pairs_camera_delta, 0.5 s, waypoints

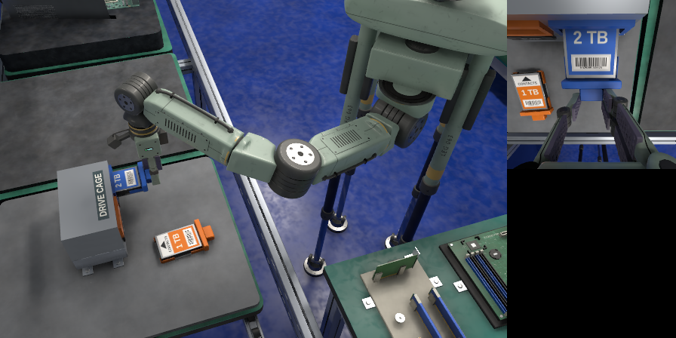R -246 7 1173, -1 67 74, -30 -71 64, 35. Base. Camera 1783, 1 -67 -74

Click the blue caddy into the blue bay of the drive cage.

position x=-52 y=+12 z=-11 rotation rx=-0.4 ry=-0.4 rz=-0.6 grip=-10 | base forward=-1 left=+0 turn_left=+0.0
